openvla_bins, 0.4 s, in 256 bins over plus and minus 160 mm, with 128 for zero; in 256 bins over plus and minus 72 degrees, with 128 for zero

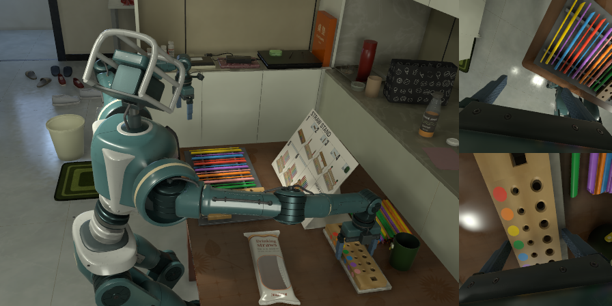R 404 323 1386, -4 86 52, 98 -7 19, 102. L -191 -177 1801, -4 85 52, 45 48 -75, 110. Base. Camera 1766, 4 -85 -52

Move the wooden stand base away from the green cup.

128 131 130 128 128 128 236 128 128 128 128 128 128 255 128 128 128
